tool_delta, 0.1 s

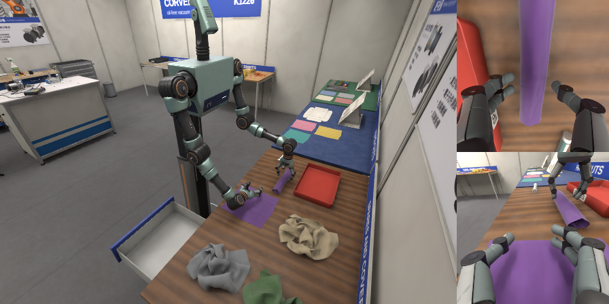R 145 866 929, 51 31 80, 84 0 -54, 60, tips 0 -39 146, 12 37 146, -12 37 146. L 356 867 1035, 0 100 0, -83 0 56, 60, tips 0 39 145, 12 -38 147, -12 -38 147. Base. Camera 1716, -1 55 84, 100 2 0

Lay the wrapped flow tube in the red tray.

R500500500500500500501t500500500i500501500m500500500 L501501509501500500501i500500500m500500500 B500500500
